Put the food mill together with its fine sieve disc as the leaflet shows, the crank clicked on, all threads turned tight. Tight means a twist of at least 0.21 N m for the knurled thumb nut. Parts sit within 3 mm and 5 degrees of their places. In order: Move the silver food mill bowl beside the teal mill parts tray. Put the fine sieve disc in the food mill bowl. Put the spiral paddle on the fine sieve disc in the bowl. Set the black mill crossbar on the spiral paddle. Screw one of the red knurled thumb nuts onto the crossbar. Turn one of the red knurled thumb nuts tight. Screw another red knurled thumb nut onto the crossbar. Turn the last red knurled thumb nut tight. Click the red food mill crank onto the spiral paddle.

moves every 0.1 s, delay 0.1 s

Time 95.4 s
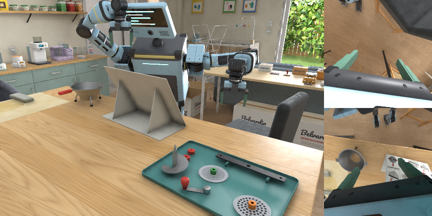C520 R447534617500600500597500474110e388512654 L603610572500600499597500474110e643554638

hold
R500497501e499505491 L500497500e500495501
R501489502499500500500e499507481 L500489500499500500500e500486502
R501480502e501495487 L500480499e500478502
R500474502499500500500e503482499 L500474499499500500500e500476502
R500472502e504478504 L500472501e501479502
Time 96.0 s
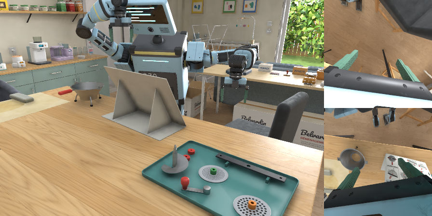C520 R447527617500600498597499474110e388512649 L603603572500600498597499474110e643549639

R501476502499500501500e504479504 L500476501e501484501
R501481501e503480505 L500481500499500501500e502488500
R500481500e503479507 L500480500e502491500
R500480499e504479508 L500479500500500500500e501495498
R499485498501500499500e504482507 L500486500501500499500e500502495
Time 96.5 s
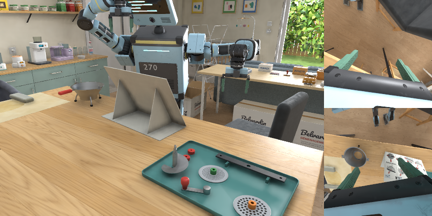C520 R447514618499600497597500474110e390500652 L603590572499600497597500474110e644540639

R499494495502500499500e502486508 L500495500502500499500e498509494
R499500494502500500500 L500501500
R499504496 L500504500501500500500
hold
hold
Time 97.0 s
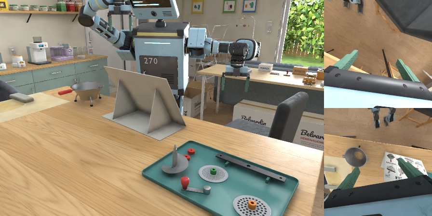C520 R447513616500600501597500474110e391495654 L603589572500600500597500474110e643542637

hold
hold
B500497498
R500499500 B500494496
B499489493
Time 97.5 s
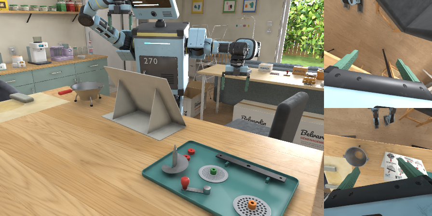C520 R446512617500600500596500474110e391494655 L602588572500600499597500474110e643542637

B499485491
B498482488
B498479486
B498475484
B498472483
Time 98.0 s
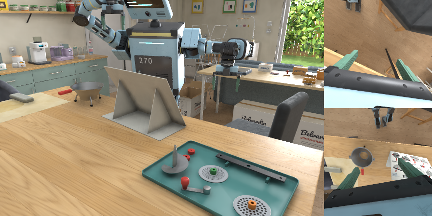C520 R434512623500600500595500469110e382494662 L588588571500600499595500470110e633542635

B498470481
L499499500 B497467479
B497466477
B497464476
B497463476
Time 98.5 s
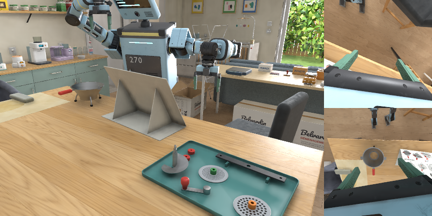C520 R413512635500600500592500462110e364494678 L562588571500600499593500462110e613542631

B497462476
B497462476
B496462476
B496463476
B497464476
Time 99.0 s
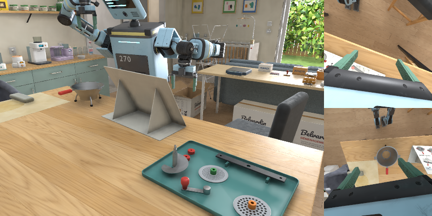C520 R389512651500600500589500454110e344494698 L532588574500600499589500454110e588542629

B497466478
B497468479
B498469480
B498472482
B498475484
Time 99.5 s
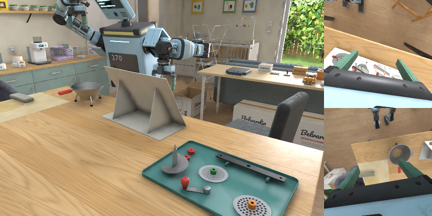C520 R369512668500600500584500447110e328494719 L505588579500600499585500447110e565542629

B498478486
B499482488
B499486491
B499489493
B500493496
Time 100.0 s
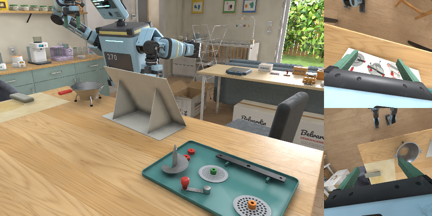C520 R359512677500600500582500443110e320494731 L490588582500600499582500443110e552542630

hold
hold
hold
hold
hold
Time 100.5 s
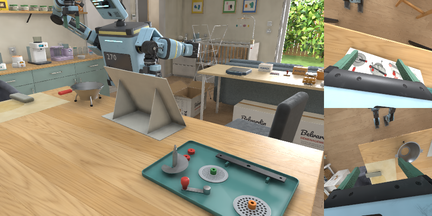C520 R358512678500600500582500442110e318494733 L489588582499600499582500443110e550542630

hold
hold
hold
L498500501
L494499504
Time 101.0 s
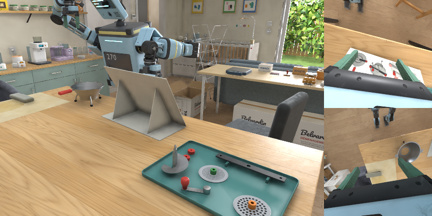C520 R358512678500600500582500442110e318494733 L489588583499600499582500443110e550542630

L485496509
L474494515500500500495
L463493522
L456491526500500500493e470529477
L452490527e464520474
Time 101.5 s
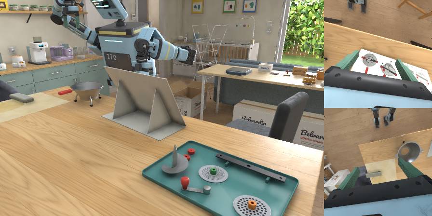C520 R358512678500600500582500442110e318494733 L476585591499600499582500443098e544551625

L450491526501501500492e460510472
L448493523e457503472
L447493519500501500492e454496474
L445494515500501500500e452490476
L445497512501501500492e451486479
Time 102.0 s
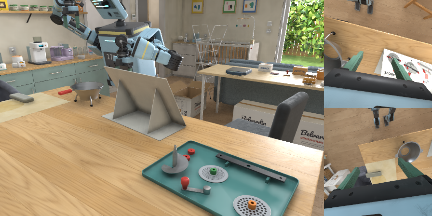C520 R358512678499600500582500442110e318494733 L447580603500600499581499442082e522556611

L445499507e452482483
L444499502500500501492e452478487
L443500497500500501500e451477491
L444502494500501500492e449485495
L444504490e448494499
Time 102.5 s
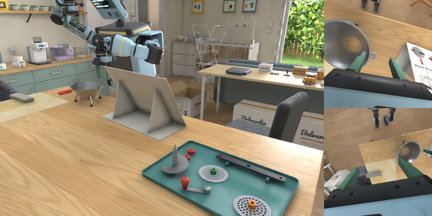C520 R358512678499600500582500442110e318494733 L414580604501600500581499441058e488544602

L444506487500501501495
L445506486
L446505486500500501497
L448505487
L453505488
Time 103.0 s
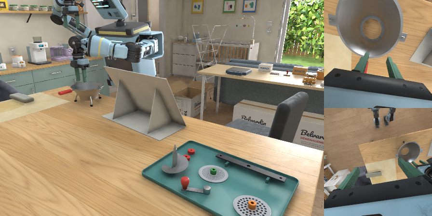C520 R358512678499600500582500442110e318494733 L387582598501600501581500441050e465543604

L465504490499501501500
L477503494
L487503496
L494502498
hold
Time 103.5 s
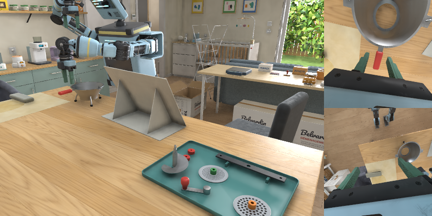C520 R358512678500600500582500442110e318494733 L373584595500600500580500440050e447542611

hold
hold
L500502499
L500506497
L500516495500499500500
L501526493500498500500
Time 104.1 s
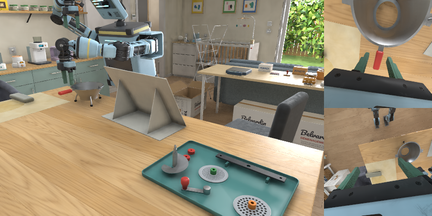C520 R358512678500600500582500442110e318494733 L372586594500600500580500440050e446542612

L500536494e502515500
L500542497e502518500
L500539500e502519501
L500533500e501517502
L500524500e500512503
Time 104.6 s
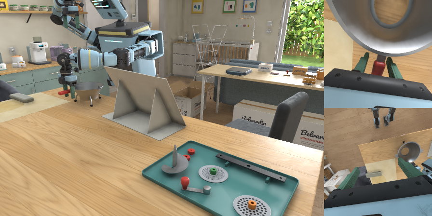C520 R358512678500600500582500442110e318495733 L372606592500600500581500441050e447551612

L500519501e500509502
L500512500e500505501
L500508500
L500503500
hold
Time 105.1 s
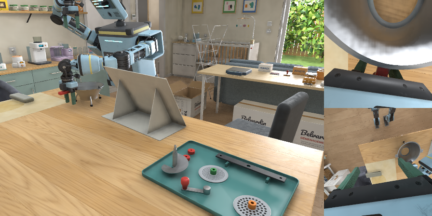C520 R358512678500600500582500442110e318494733 L372613592500600500581500442050e447556613

L500501500
L500501500500499500460
L500501500500499500460
L500501500500500500460
L500501500500500500469
L500501500500500500500
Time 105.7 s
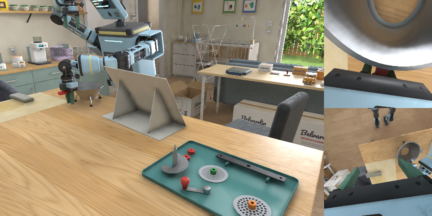C520 R358512678500600500582500442110e318494733 L372613592500600500581500442026e447556613

hold
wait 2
L500500501
L500498501
L500493501
L501485501
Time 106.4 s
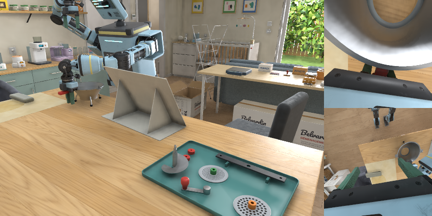C520 R358512678500600500582500442110e318494733 L372613592500600500581500442025e447556613

L502473502
L503463503502500499500
L503456504502498499500
L504454504502495499500
L505455503501491499500e503477498
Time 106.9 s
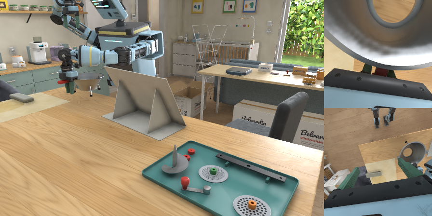C520 R358512678500600500582500442110e318494733 L374596593499600500583501444025e449549611

L507457503501487499500e504477498
L509459502501484499500e505479498
L510462502501482499500e505482498
L511463501501482499500e507480498
L513463501502482499500e510475499
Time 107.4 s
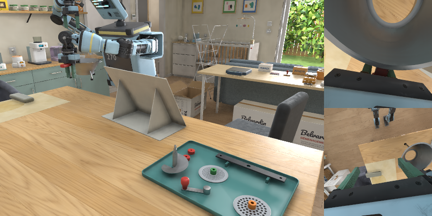C520 R358512678500600500582500442110e318494733 L378574594499600499595500470025e452538609

L516464500502482499500e513473499
L518466499501482500500e516471499
L521468498501481500500e520470499
L523467497502481500500e521472500
L525471495502482499500e522475501
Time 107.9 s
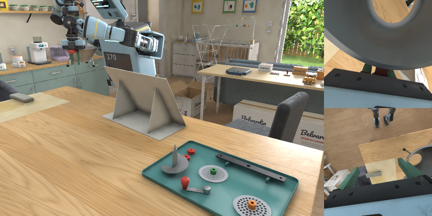C520 R358512678500600500582500442110e318494733 L388555594499600499600501506025e460523608

L527474493501482499500e523478501
L531477491501483500500e527484499
L533479489502485500500e529485500
L533483488502488500500e528489500
L531486488501492500500e526493500
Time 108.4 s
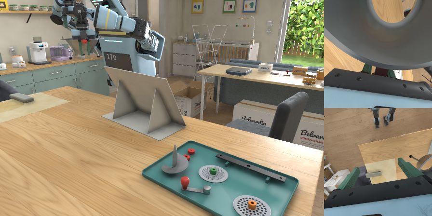C520 R358512678500600500582500442110e318495733 L406542588500600499592500538025e476511608

L524490491501496500500e520494501
L515494494502498500500e514493503
L508496497e507495502
L503497499e505497502
L500498500501500501500
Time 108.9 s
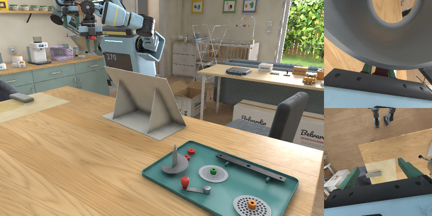C520 R358512678500600500582500442110e318494733 L414539585501600500591499542025e483508609

hold
L500499501502500501500
hold
hold
B500501500
B501503500
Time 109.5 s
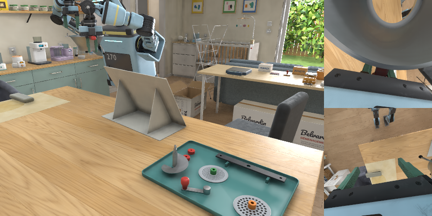C520 R358512678500600500582500442110e319494733 L414539585500600500591500542025e483507609

B502505500
B502508500
B503510499
B504512499
B504514500
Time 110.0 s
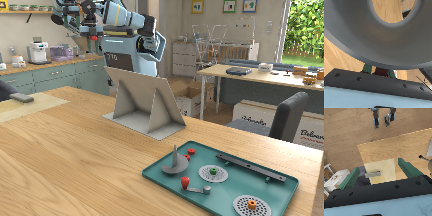C520 R360512676500600500582500442110e321494731 L416539582500600500591500542025e485507606

B504516500
B505518499
B506520499
B507522499
B507524499
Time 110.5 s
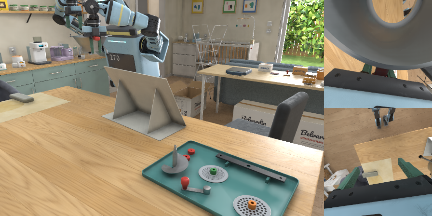C520 R366512669500600500581500442110e327494723 L421539575500600500591500542025e491507599

B507525499
B508527499
B509529499
B509530499
B509531499
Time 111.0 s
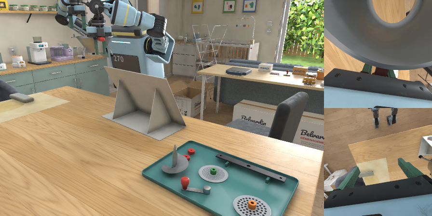C520 R376512656500600500581500442110e338494710 L431539562500600500591500541025e502507584

B510533498
B510534498
B510535499
B511537499
B511538499
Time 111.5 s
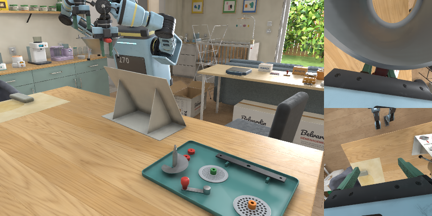C520 R386512643500600500581500441110e348494698 L441539549500600500591500541025e511507572

B511538498
B511538498
B512538498
B512539499
B512540499
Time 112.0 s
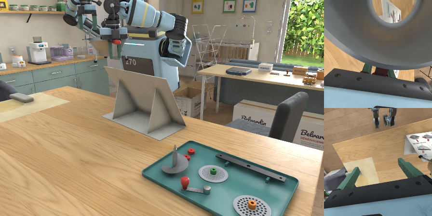C520 R399512626500600500581500441110e361494681 L454539531500600500591500540025e523507554

B511540499
B512541498
B512541498
B512540498
B511539499
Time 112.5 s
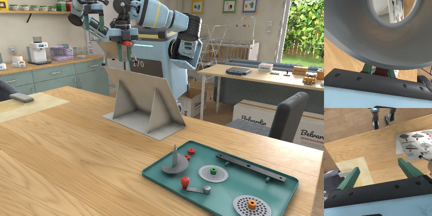C520 R413512608500600500580500440110e375494664 L467539513500600500592500540025e537507535

B511539499
B512539498
B512538498
B511537499
B510536499
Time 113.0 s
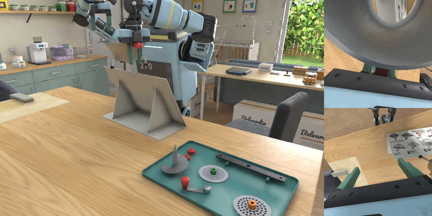C520 R426512590500600500580500440110e389494647 L480539495500600500592500539025e549507517

B510536498
B510534498
B510533499
B510532499
B509530499
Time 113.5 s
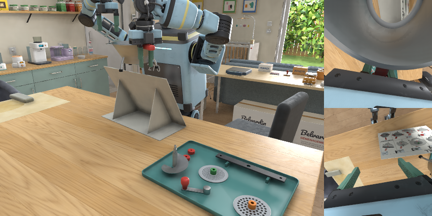C520 R438512575500600500580500439110e401494631 L491539480500600500592500539025e561507501

B509529499
B508528499
B507526499
B507524499
B507522499
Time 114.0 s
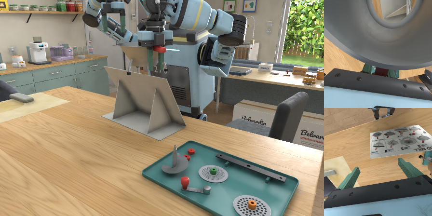C520 R448512562500600500579500439110e411494618 L500539466500600500592500539025e570507488

B506520499
B505518499
B505516499
B504515500
B504513500
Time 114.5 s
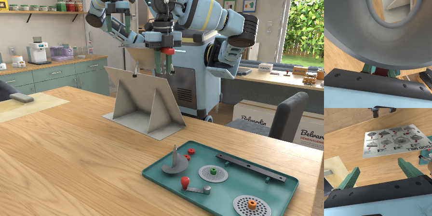C520 R454512553500600500579500439110e417494610 L506539458500600500592500538025e576507479

B503510500
B502508499
B502506499
hold
hold
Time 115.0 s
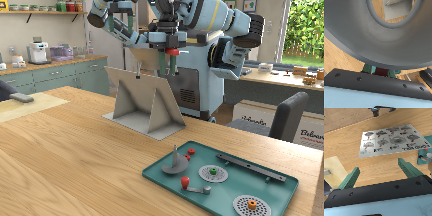C520 R457512549500600500579500439110e420494606 L509539453500600500592500538025e579507474

hold
hold
hold
hold
hold
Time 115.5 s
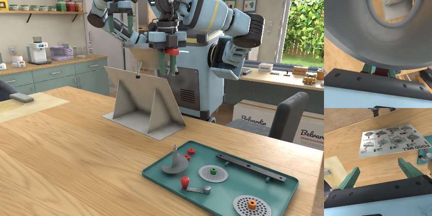C520 R457512549500600500579500439110e420494606 L509539453500600500592500538025e579507474

hold
hold
L501499500
L503499498
L509498494
L516498489
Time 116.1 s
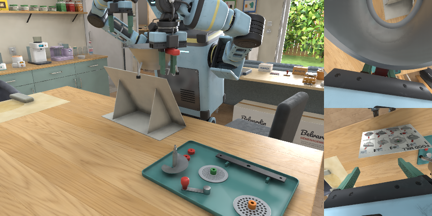C520 R457512549500600500579500439110e420494605 L510539453500600500593500538025e580508474

L526497482
L534497476
L538498472
L539501473e525504500
L540506475
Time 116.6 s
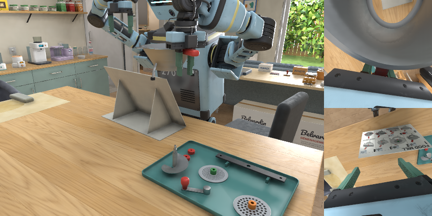C520 R457512549500600500579500439110e420494606 L524538442500600500593500538025e590510472

L540511479
L539519484
L537526488
L534531492
L532535496e532518505
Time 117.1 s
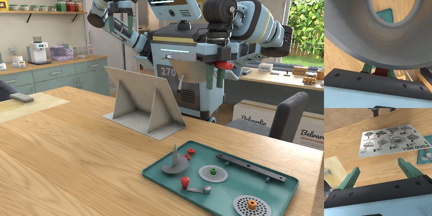C520 R457512549500600500579500439110e420494605 L546547431500600500593500538025e606517472

L530536499e531517507
L530536501e530519508
L532535502e530519510
L534534502e530518512
L536531503
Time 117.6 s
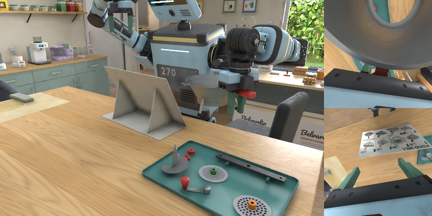C520 R457512549500600500579500439110e420494606 L563567430500600499593500538025e623527476

L537529505
L539526506502501501500
L541524507
L542521508
L543519509
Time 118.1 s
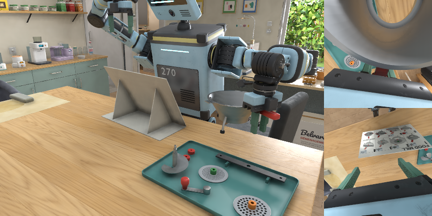C520 R457512549500600500579500439110e420494605 L584584432500600500593500537025e639537485

L544518509
L543517509
L541522509
L536527508
L526531506
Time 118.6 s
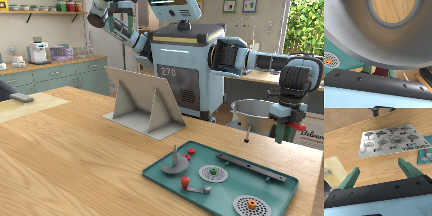C520 R457512549500600500579500439110e420494605 L608595436500600500593500537025e652543499

L515531504
L507527502
L502520501
L500513501
L499507501
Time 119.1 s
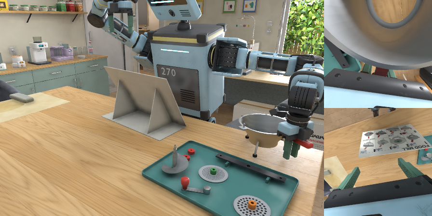C520 R457512549500600500579500439110e420494605 L616611438500600500593500537025e655545503

L499503501
L500501501
hold
hold
hold
L500502500e502503501
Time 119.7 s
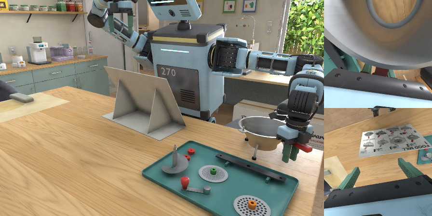C520 R457512549500600500579500439110e420494605 L616614438499600501593500537025e655545503

L500504500
L500499500501500500500
L500498501
L500498501500500500500
hold
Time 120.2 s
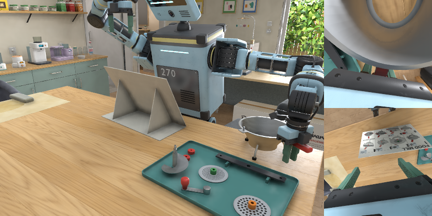C520 R457512549499600500579500439110e420495605 L616614438499600501593500537025e655546503

hold
hold
L499500500500500500522
hold
L500500501
hold
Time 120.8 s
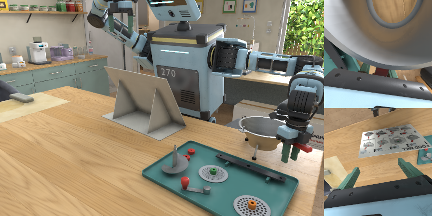C520 R457512549500600500579500439110e420495605 L615614438500600500593500537040e655546503

hold
hold
L500497500
L500492500
L499480500499500500500
L499467500
